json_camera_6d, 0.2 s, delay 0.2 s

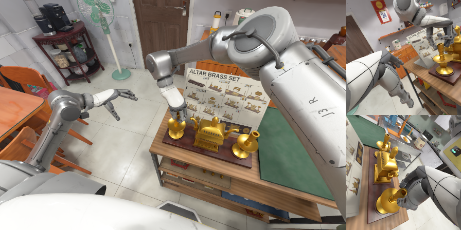R 19 0 609, -1 63 78, 56 64 -52, 31, tips 15 27 134, 26 74 136, 7 74 135, -11 43 71. L -218 -31 636, 44 47 77, -55 81 -18, 104, tips 9 10 133, 25 -112 135, 6 -113 135, -11 -113 131. Base. Camera 651, 0 -63 -78
{"right": {"position": [0.019, 0.000, 0.609], "rotation": [0.827, -0.432, 0.360, 0.562, 0.645, -0.518], "gripper": 0.031, "thumb": [0.015, 0.027, 0.134], "index": [0.026, 0.074, 0.136], "middle": [0.007, 0.074, 0.135], "ring": [-0.011, 0.043, 0.071]}, "left": {"position": [-0.218, -0.031, 0.636], "rotation": [0.711, 0.346, -0.612, -0.552, 0.814, -0.180], "gripper": 0.104, "thumb": [0.009, 0.010, 0.133], "index": [0.025, -0.112, 0.135], "middle": [0.006, -0.113, 0.135], "ring": [-0.011, -0.113, 0.131]}, "base": [0.000, 0.000, 0.000]}

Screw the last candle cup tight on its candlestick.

{"right": {"position": [0.020, 0.000, 0.610], "rotation": [0.066, -0.775, 0.628, 0.998, 0.051, -0.042], "gripper": 0.028, "thumb": [0.015, 0.029, 0.133], "index": [0.026, 0.074, 0.136], "middle": [0.007, 0.074, 0.135], "ring": [-0.011, 0.043, 0.071]}, "left": {"position": [-0.217, -0.032, 0.636], "rotation": [0.711, 0.347, -0.612, -0.552, 0.814, -0.180], "gripper": 0.104, "thumb": [0.009, 0.010, 0.133], "index": [0.025, -0.112, 0.135], "middle": [0.006, -0.113, 0.135], "ring": [-0.011, -0.113, 0.131]}, "base": [0.000, 0.000, 0.000]}
